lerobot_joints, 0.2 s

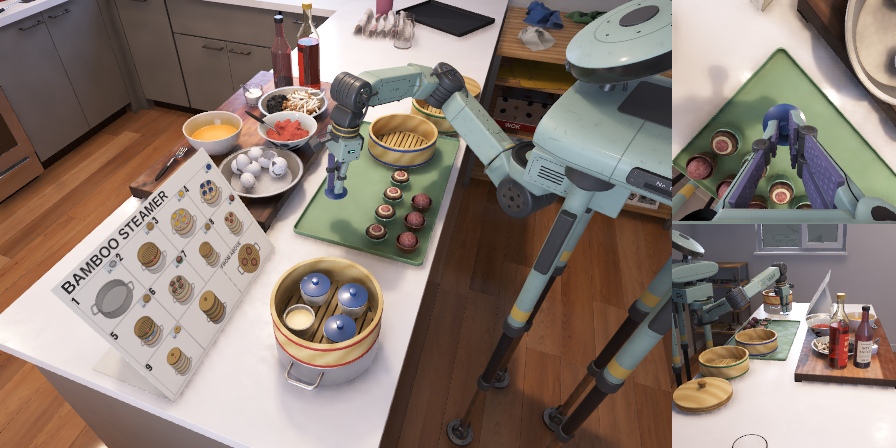R joints 18 113 -70 100 -66 97 23, 594 305 113, 6 12 -99, 92 -40 0, 12. Torso joints 600. Base. Camera 11 974 809, 48 -55 -68, -75 -66 0
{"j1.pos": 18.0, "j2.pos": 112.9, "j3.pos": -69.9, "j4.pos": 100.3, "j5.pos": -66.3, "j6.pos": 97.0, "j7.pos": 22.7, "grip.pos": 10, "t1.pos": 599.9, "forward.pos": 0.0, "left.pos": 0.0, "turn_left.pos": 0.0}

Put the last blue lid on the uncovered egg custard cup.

{"j1.pos": 10.4, "j2.pos": 115.2, "j3.pos": -70.4, "j4.pos": 97.0, "j5.pos": -65.7, "j6.pos": 97.4, "j7.pos": 27.4, "grip.pos": 6, "t1.pos": 599.5, "forward.pos": 0.0, "left.pos": 0.0, "turn_left.pos": 0.0}
